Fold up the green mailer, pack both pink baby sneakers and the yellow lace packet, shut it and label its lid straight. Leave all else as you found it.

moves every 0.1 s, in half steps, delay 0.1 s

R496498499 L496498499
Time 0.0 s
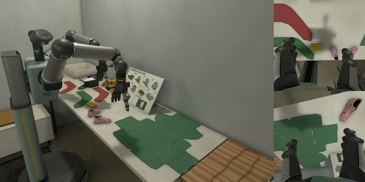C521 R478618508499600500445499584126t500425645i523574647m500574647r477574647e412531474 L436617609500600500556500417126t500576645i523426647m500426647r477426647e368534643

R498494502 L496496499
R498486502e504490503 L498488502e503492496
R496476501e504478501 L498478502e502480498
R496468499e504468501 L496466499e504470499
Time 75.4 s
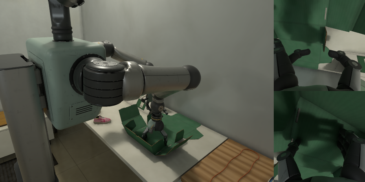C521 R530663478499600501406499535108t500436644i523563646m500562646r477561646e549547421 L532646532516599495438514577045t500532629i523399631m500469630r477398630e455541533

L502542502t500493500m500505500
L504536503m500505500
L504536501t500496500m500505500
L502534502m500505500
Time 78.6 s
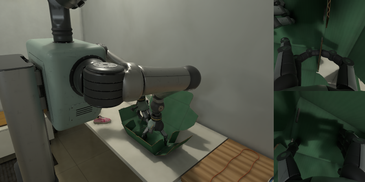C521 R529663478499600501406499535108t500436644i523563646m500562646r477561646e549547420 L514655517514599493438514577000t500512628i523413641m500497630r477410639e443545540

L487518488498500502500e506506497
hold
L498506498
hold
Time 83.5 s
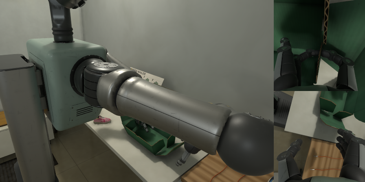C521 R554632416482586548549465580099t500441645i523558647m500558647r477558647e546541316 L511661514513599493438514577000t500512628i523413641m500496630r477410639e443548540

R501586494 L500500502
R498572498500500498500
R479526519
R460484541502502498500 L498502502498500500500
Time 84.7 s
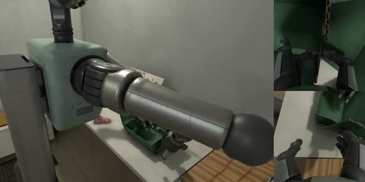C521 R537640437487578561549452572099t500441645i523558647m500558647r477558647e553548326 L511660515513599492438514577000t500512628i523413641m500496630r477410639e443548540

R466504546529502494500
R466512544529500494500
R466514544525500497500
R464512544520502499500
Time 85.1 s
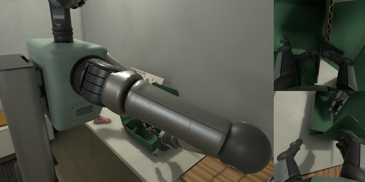C521 R530642447490564577549436560099t500441645i523559646m500558647r477558647e553556330 L511660515513599492438514577000t500512628i523413641m500497630r477410639e442548540

R465510538508504501500
R470510530495504503500i500499501
R481506520e512508532 Lt500486491m500522482r500501501
hold
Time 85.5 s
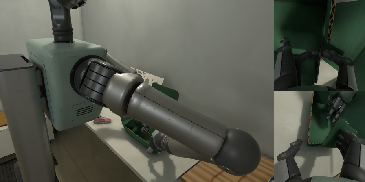C521 R523644455491560579551435556099t500441645i523559646m500558647r477558647e555561337 L511660515513599492438514577000t500512628i523413641m500496630r477410639e443548540

hold
hold
R497498508498498498500t500502500i500498500m500499500r500499500
R498496514499496496500t500505500i500495500m500496500r500495500
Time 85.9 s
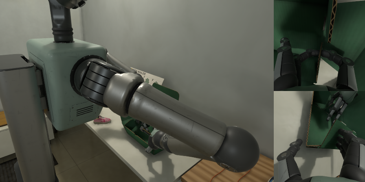C521 R523644455491561579551435556099t500441645i523558647m500558647r477558647e555561337 L511660515513599492438514577000t500512628i523413641m500496630r477411640e443548540

R500496516499494496500t500509500i500491500m500492500r500492500
R500498514497494495500t500511500i500489500m500490500r500490500
R500498512497494494500t500507500i500488500m500489500r500489500
R501498510497494492500t500495500i500488500m500488500r500488500
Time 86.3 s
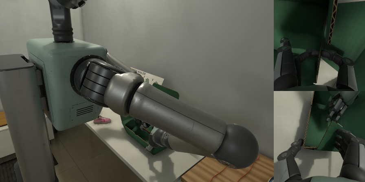C521 R524643458490562578547434559084t500448645i523550646m500550647r477550647e557561340 L511660515513599492438514577000t500512628i523413641m500496630r477411640e443548540

R501500508495492489500i500489500m500488500r500489500
R503500508493492489500t500506501i500497500m500498500r500497500
R501502508491494489500t500513501i500499500m500499500r500498500
R499502508492498487500t500509501i500504500m500503500r500502500
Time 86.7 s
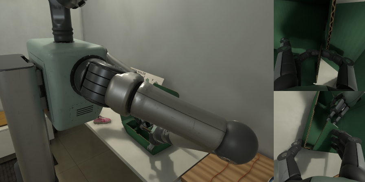C521 R525643460491565575538432563078t500445645i523540646m500541647r477542646e558560343 L511660515513599493438514577000t500512628i523413641m500496630r477411640e443548540

R498502512488500486500t500508500i500498500m500496500r500495500
R496502514484504486500i500497500m500495500
R494504513476508483500e519494569
R490508511468510480500t500506500i500496500m500496500r500495500e523488600
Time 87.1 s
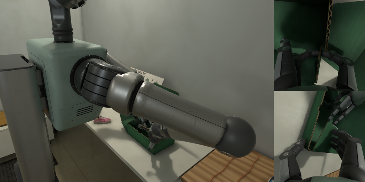C521 R525644461500573568533435569070t500452645i523540646m500540647r477541646e561560352 L511660515513599493437514577000t500512628i523413641m500496630r477411640e443548540

R490510511463510479500m500496500r500495500e520484634
R490510511459508476500t500505500i500497500r500494500e509474673
R495510509455506476500t500505500m500499500r500496500e491462699
R501512506453504475500e468468691
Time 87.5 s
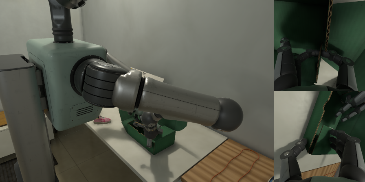C521 R524647462517587546528451583063t500455645i523536646m500536647r477539646e563554385 L511660515513599493437514577000t500512628i523413641m500496630r477411640e443548540

R504512501450502479500e458468664
R505510497452498485500e451456637
R507508495461496493500e457456597
R505506497472496496500t500505499i500496500m500496500r500494500e469466562
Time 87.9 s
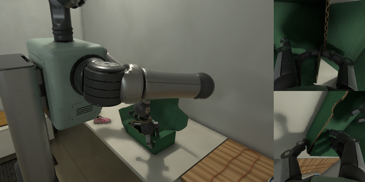C521 R525650462529595514522479595060t500458645i523536646m500536647r477538646e554546414 L511660515513599492438514577000t500512628i523413641m500496630r477411640e443547540

R503504496484498500500t500506499i500495500r500494500
Rt500507499i500495500m500495500r500493500
Rt500508499i500495499m500495499r500491499
Rt500509499i500496499m500495499r500490499
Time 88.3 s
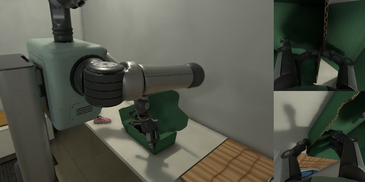C521 R525650461530595505521488597054t500460645i523531647m500532647r477538646e551544418 L511660515513599492438514577000t500512628i523413641m500496630r477411640e443548540

R500502498500498502500t500507499m500497499r500491499
R503502494497486504500t500504499i500502500m500502500r500494500
R506500489497472508500t500498500i500509501m500509501r500500501
R506500487497468510500t500495500i500513501m500512501r500505500
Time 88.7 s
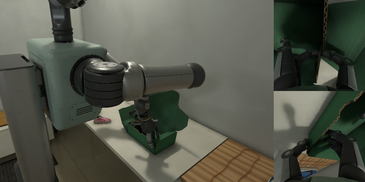C521 R525650461528596507513489599050t500462644i523529646m500530646r477536646e553543415 L511660515513599492438514577000t500512628i523413641m500496630r477411640e443548540

R508502489497470510500t500493500m500510500r500506500e521490465
R509506491501466508500t500494500m500506500r500506500e524492457
R513506492505458509500t500497500i500503500r500504500e528492441
R519508493511456512500
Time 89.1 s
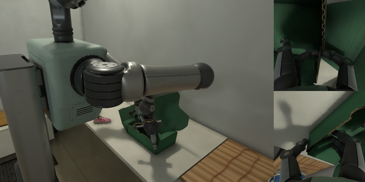C521 R527651459519597512488490599066t500457645i523541647m500541647r477543646e559541405 L511660515513599492438514577000t500512628i523413641m500496630r477411640e443548540

R525512495516454514500
R525514497518454517500
R524512501518456519500t500501500
R520510503513460520500r500499500
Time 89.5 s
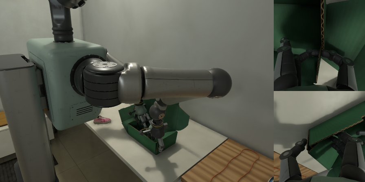C521 R531654459501596527457476587069t500456645i523542647m500543647r477544646e564542385 L511660515513599492438514577000t500512628i523413641m500496630r477411640e443547540

R516506504510466517500
R508504503505480511500r500498500
hold
R498500498500500500500
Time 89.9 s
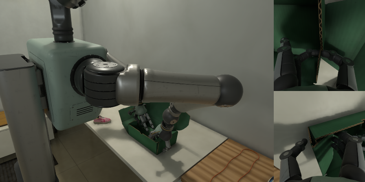C521 R534655460486594532444466575069t500456645i523543647m500543647r477543646e565543379 L511660515513599492438514577000t500512628i523413641m500496630r477411640e443547540

Ri500498500
Rt500502500i500499500r500498500
R498502500500498498500t500505500i500500499m500499500r500495500
R500504502i500500499m500500499r500499500
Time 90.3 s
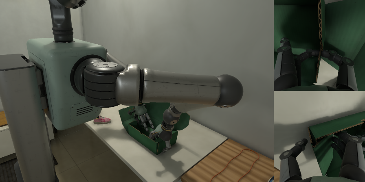C521 R534655460486594532444466575068t500457645i523543647m500543647r477543646e565543379 L511660515513599492438514577000t500512628i523413641m500496630r477411640e443547540

R500504502498498498500t500505500i500501500m500500499
R500504502498496498500t500505500i500500501m500501500r500501500
R501504504499496496500t500505500
Rt500505500
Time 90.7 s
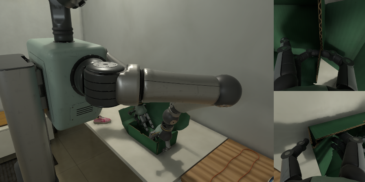C521 R534656461486594531441467574063t500462645i523544647m500543646r477542646e565544381 L511660515513599492438514577000t500512628i523413641m500496630r477411640e443547540

R500502502500498498500t500505500i500500499e498514502
R500504502500496498500t500505500i500500499e498518500
R502504502t500505500i500500499e500508502
R502502502501498496500t500505500e499502508
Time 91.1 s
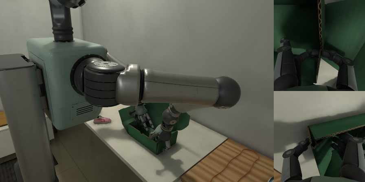C521 R534657461487594531439468573059t500467645i523544646m500544646r477543646e565546381 L511660515513599492438514577000t500512628i523413641m500496630r477411640e443548540

R500502502499498496500i500497500m500497500r500497500e499502510
R498504502496498497500t500504499i500496501m500496500
R498506500497498495500t500506499i500494501m500495500r500495500
R498506498495500495500t500507498i500494500m500495500r500495500
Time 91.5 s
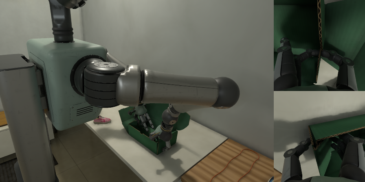C521 R535657461489595529437471572054t500470645i523543646m500542646r477541646e564546383 L511660515513599492438514577000t500512628i523413641m500496630r477411640e443548540

R499506496493502495500t500508499m500495500r500495500
R499506496495502495500t500508499i500494500m500495500r500495500
R499506496495500495500t500508499i500494500m500495500r500494500
R499506496495500495500t500508498i500493499m500494499r500493499
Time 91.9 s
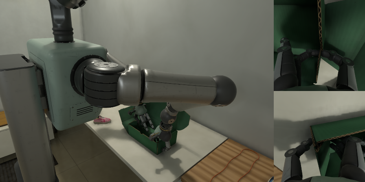C521 R535659461493597525437476574045t500475644i523538646m500538647r477537647e564546386 L511660515513599492438514577000t500512628i523413641m500496630r477411640e443548540

R499506496495500495500t500509498i500493499m500494499r500493499
R499508496495502495500t500509498i500493499m500493499r500493499
R499508496495502495500t500509498i500493499r500493499
R499508494495500495500t500509498i500493499m500494499r500492499
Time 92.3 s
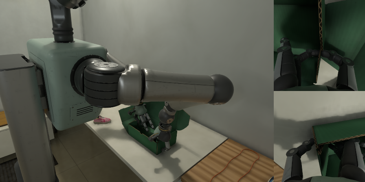C521 R536660460497598521437482575035t500480643i523533646m500533646r477532646e563546390 L511660515513599492438514577000t500512628i523413641m500496630r477411640e443548540

R499508496494500497500t500510498i500493500m500493500r500492499
R497508495494500497500t500510498i500492500m500493500r500491499
Rt500510497i500492499m500493499r500491498
Rt500511497i500492498m500492498r500490498
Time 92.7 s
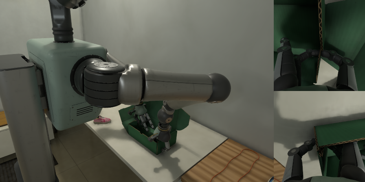C521 R536661459500598517436486576026t500484642i523529646m500529646r477528646e563546392 L511660515513599492438514577000t500512628i523413641m500496630r477411640e443548540

Rt500511496i500492498m500492498r500490498
Rt500512496i500492498
Rt500512496i500492498m500492499r500490498
Rt500512496i500491498m500492499r500490498
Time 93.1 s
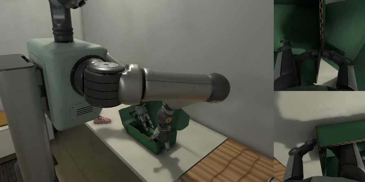C521 R536661459500599517436487576021t500487642i523526645m500526645r477526646e563546392 L511660515513599492438514577000t500512628i523413641m500496630r477411640e443548540

R496502501t500513496i500491498m500492498r500489497
R496504501500500502500t500513496i500491498m500491498r500489497
R496504501498500502500t500514495i500491498m500491498r500489497
R495502503498500502500t500514495i500490498m500490498r500488497
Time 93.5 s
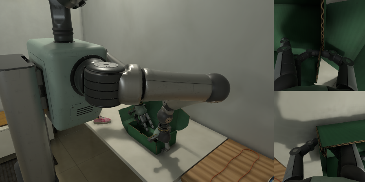C521 R536662458500599516436487576016t500490641i523523645m500523646r477523646e562546393 L511660515513599493438514577000t500512628i523413641m500497630r477411640e443548540

R495502503t500514495i500490497m500490497r500488496
R495502505500500502500t500514495i500489497m500490497r500487496
Rt500515494i500489497m500490497r500487496
R495502505500500502500
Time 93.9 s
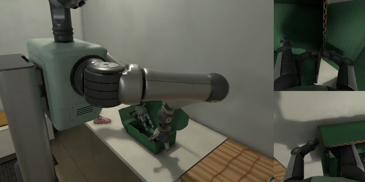C521 R536662458499599514436488576009t500493641i523520645m500520645r477520645e562546394 L511660515513599493437514577000t500512628i523413641m500496630r477411640e442548540

Rt500513495
R495502505
hold
hold
Lt500490495i500499499m500516489
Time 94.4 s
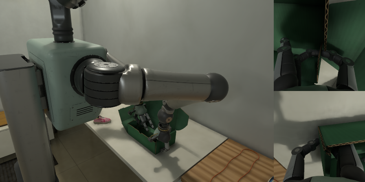C521 R536662458498599514436488576007t500494641i523518645m500519645r477519645e562546394 L511660515513599493437514577000t500512628i523413641m500496630r477411640e442548540

L499502496t500498499i500499500m500504498
Rt500511495i500492496m500492497 Lt500501500m500501500
Li500499499m500499500
Rt500512496i500489496m500490497r500487496 Lt500501500
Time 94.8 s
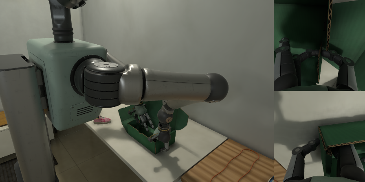C521 R536662459498599514436488576006t500495640i523518645m500519645r477519645e562546394 L511660515513599492438514577000t500514629i523413641m500496630r477411640e442548540

Lt500501500i500501501m500499500
Lt500504500i500502502m500496500
Lt500508500i500493496m500489500r500494496
Ri500489496m500490496r500487495 Lt500512500i500491494m500486500r500490493
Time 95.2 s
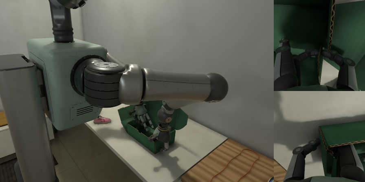C521 R536662459498599514436488576003t500496641i523517645m500518645r477518645e562546394 L511661515513599492438515577007t500517629i523413642m500492630r477411640e442548540

Lt500511501m500486500r500490492
Lt500507501i500491493m500491500r500492493
Lt500502500i500493494r500493494
Lt500499499i500494494r500493494
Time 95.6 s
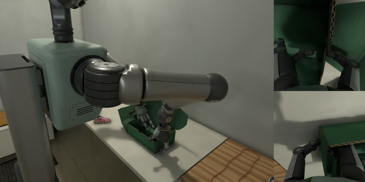C521 R536662459498599514436488576003t500496641i523517645m500518645r477518645e562546394 L511661515513599492438515577030t500526629i523402633m500478630r477403634e442548540

Rt500509497 Lt500498500i500495496r500493494
Lr500497497
hold
Lt500499500
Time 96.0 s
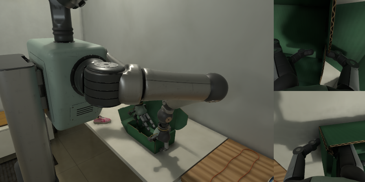C521 R536662459498599514436488576004t500496641i523517645m500517645r477517645e562546394 L511661515513599492438515577029t500524629i523397629m500478630r477398630e442548540

hold
Rt500511496i500488496m500488496r500485495 L498490498
L496450497
L494416497
L492412497e486450510
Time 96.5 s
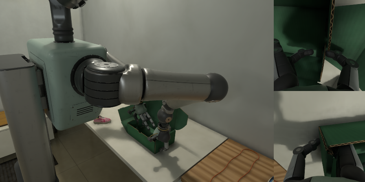C521 R536662459498599514436488576003t500496642i523516645m500517645r477517646e562546394 L511653515513599492438515577028t500524629i523397629m500478630r477398629e440543542

L499424492500504500500e495452503
L524434473495514493500
R500502498 L544442458491524489500
L546450456491524489500
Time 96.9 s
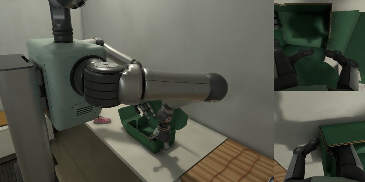C521 R535662459498599514436488576003t500495642i523516645m500517645r477517646e562546394 L514637511516598488444519581028t500524629i523397629m500478630r477398629e440534542

L537462465493520491500
L519480482
hold
hold
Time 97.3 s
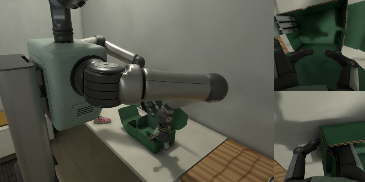C521 R536662459498599514436488576003t500496642i523516645m500517646r477517646e562546394 L520631505519597483455524586028t500524629i523397629m500478630r477398629e442533541

hold
hold
Ri500488494r500486493
L496498499
hold
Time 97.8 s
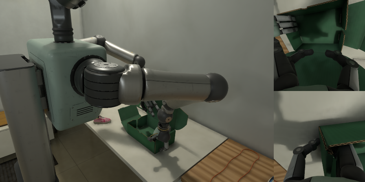C521 R536662459498599514436488576003t500496642i523516645m500517646r477517645e562546394 L520631505519597483455524586028t500524629i523397629m500478630r477398629e441533541

hold
L498498498
hold
Lt500498501i500502501m500500501r500501501
Lt500486505i500511509m500499509r500510509
Lt500470511i500548525m500505518r500548526
Lt500454507i500577526m500510522r500578527
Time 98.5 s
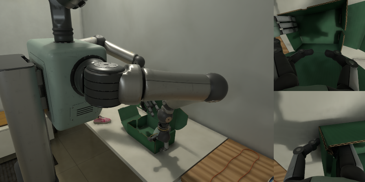C521 R536662459498599514436488576003t500496642i523516645m500517645r477517645e562546394 L520631505519597483455524586024t500519632i523403634m500477636r477402633e441533541

Lt500446494i500576517m500514515r500577518
Lt500457488i500551505m500512507r500548505
Lm500509501r500523499
Lt500480486i500512498m500513499r500513498
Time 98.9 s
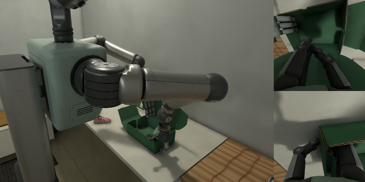C521 R536662459498599514436488576003t500496642i523516645m500517645r477517645e562546394 L520631505519597483455524586000t500479642i523480657m500470657r477479657e441533541

Lt500490491i500511494m500522495r500512494
Lt500505499i500511481m500527481r500512481
Lt500517501i500503463m500523462r500504463
Lt500520502i500495459m500516455r500495459
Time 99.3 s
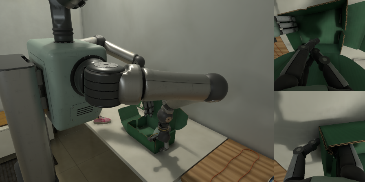C521 R536662459498599514436488576003t500496642i523516645m500517645r477517645e562546394 L520631505519597483455524586000t500480641i523498645m500472653r477497645e441533541

Lt500520503i500490471m500517463
Lt500518505m500513476r500492487
Lt500510502i500496496m500501494r500496496
Lt500505501m500499496
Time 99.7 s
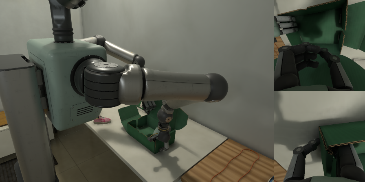C521 R536662459498599514436488576003t500496642i523516645m500517645r477517645e562546394 L520631505519597483455524586000t500498642i523490609m500487614r477490610e441533541

L510502489t500502502m500501496r500499499
L542510461496504497500m500502496
L571516437495506495500e572516463
L583518426495506495500
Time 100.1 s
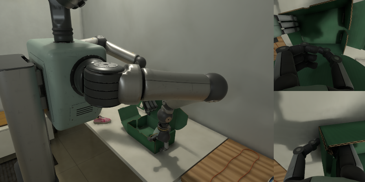C521 R535662459498599514436488576003t500495642i523516645m500517645r477517645e562546394 L526632500520596481457527586000t500502644i523489608m500487610r477489608e450535537

L585518425497506495500t500499500m500501499
L581524424497504495500
L572528433497502495500t500498501m500501499
L547546452498502498500
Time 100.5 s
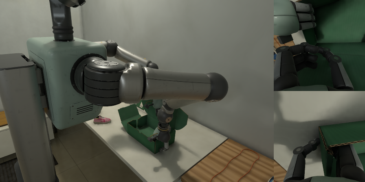C521 R536662459498599514436488576003t500495642i523516645m500517645r477517645e562546394 L545638483522595477461530587000t500501644i523489608m500488609r477489608e466541524

L524560471
L508558487
L498546498
L494528503e503514496
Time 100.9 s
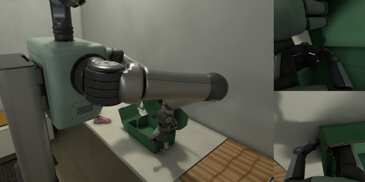C521 R536662459498599514436488576003t500495642i523516645m500517645r477517645e562546394 L550649478522595476461531587000t500500645i523489608m500489608r477489608e470549518

L494516501t500500499
L496510501
L496516501
L496522501
